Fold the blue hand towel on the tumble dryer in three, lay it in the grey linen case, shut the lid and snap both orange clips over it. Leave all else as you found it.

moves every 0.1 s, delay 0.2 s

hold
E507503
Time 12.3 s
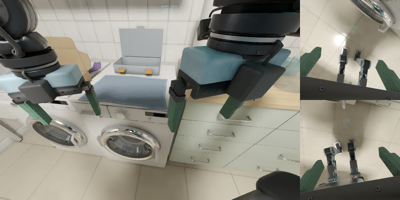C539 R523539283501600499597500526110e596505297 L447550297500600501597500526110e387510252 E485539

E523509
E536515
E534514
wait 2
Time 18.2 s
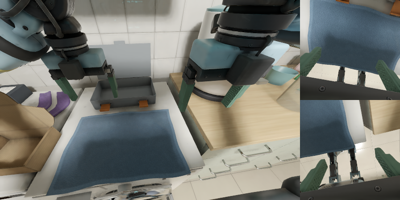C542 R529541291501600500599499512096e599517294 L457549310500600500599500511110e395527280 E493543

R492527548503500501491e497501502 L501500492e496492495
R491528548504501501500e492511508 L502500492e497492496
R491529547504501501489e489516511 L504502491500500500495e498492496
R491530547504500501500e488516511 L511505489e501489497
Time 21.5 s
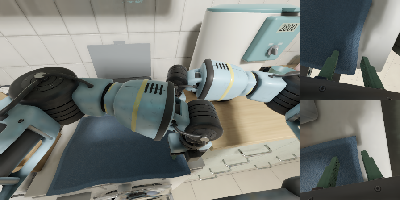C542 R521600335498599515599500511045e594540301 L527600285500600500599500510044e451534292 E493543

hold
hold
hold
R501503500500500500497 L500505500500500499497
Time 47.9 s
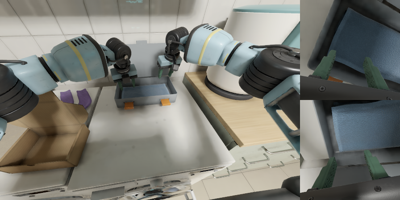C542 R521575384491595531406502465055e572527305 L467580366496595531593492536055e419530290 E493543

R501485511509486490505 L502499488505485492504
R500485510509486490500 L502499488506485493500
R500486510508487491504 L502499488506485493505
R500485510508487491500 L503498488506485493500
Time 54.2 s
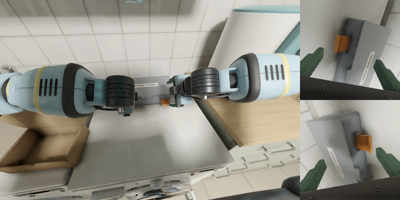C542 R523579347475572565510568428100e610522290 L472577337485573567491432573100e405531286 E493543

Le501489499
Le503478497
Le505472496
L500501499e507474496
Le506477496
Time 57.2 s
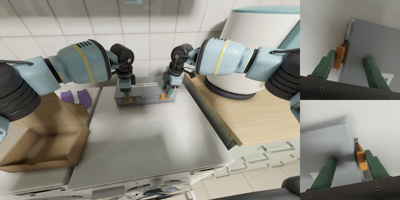C542 R521588361483598507512510401058e585527304 L468586355493600507487492599057e423530292 E493543

R499515503 L501512504
R500517503 L501513503
hold
hold
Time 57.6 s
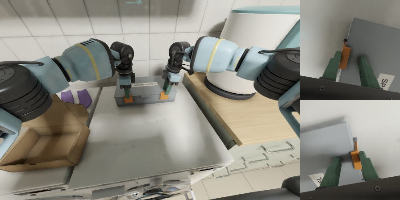C542 R521587363484599501513503401036e581528305 L468585357494600502487498599035e428531294 E493543

R500517503497500500507
R500511501e499501501 L501508501
R501501498 L501500498
R501490495499500500513 L502489496499501500515
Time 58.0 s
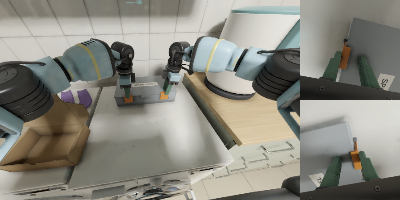C542 R521587363484599500513503401036e580528305 L468585357494600501487498599034e429531294 E493543

R501478494502500500500 L502477495502500501500
R501470493507500501514 L501469493508500501523
R501474492512500502500 L500471491513500502500
R502478488515501502512 L500476488515500502513
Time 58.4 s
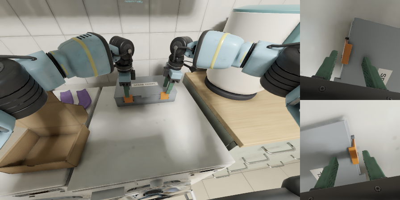C543 R521583360484599501513503401049e582524302 L469581355494600502487497599049e427528291 E493543

R503479482516500502500 L502479481515500502500
R503480477516500502511e531482480 L503480477515500502511
R503481475515500502500e527483480 L503481476515500502500e479478485
R503484479512500502505 L502484479512500502504
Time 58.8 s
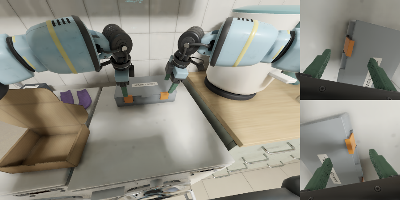C543 R522572354481595524512527404081e594517297 L469569348491596526488473596081e415519287 E493543

R502487485509500501500 L501487484509500501500
R501494491505500500500 L501494491505500501500
R500498496502500500500
hold
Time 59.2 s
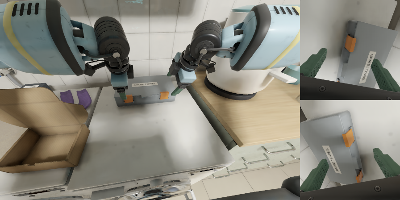C542 R523565346479589540511543410090e603511290 L470562340489590542489457590089e408511282 E493543

hold
hold
hold
hold
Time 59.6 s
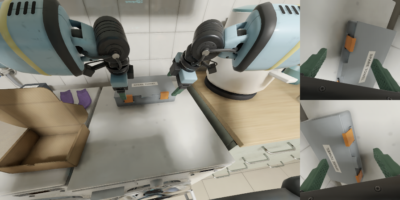C542 R523564345479589541511544411090e604511289 L470561340488590542489456589089e408510282 E493543

hold
hold
hold
hold
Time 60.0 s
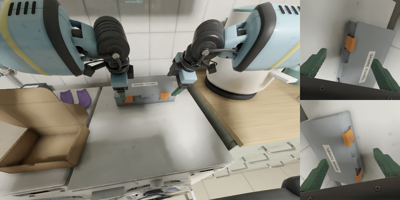C542 R523564345479589541511543411090e604511289 L470561340488590542489457589089e408510282 E493543

hold
hold
hold
hold
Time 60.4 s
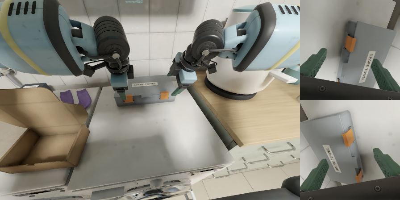C542 R523564345479589541511543411090e604511289 L470561340488590542489457589089e408510282 E493543

done
